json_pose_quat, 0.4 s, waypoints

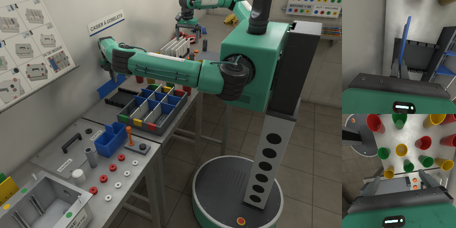R 475 -242 1108, -1 0 -100, 100 5 -1, 110. L 754 127 962, -1 0 -100, -100 -2 1, 3. Base. Camera -105 993 1618, 40 -68 -61, -88 -48 -4
{"right": {"position": [0.475, -0.242, 1.108], "rotation": [0.002, -0.688, -0.725, 0.002], "gripper": 0.110}, "left": {"position": [0.754, 0.127, 0.962], "rotation": [0.001, 0.716, -0.698, -0.003], "gripper": 0.003}, "base": [0.000, 0.000, 0.000]}

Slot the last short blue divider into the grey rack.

{"right": {"position": [0.475, -0.241, 1.108]}, "left": {"position": [0.700, 0.146, 0.986], "rotation": [0.001, 0.612, -0.791, -0.003], "gripper": 0.000}}
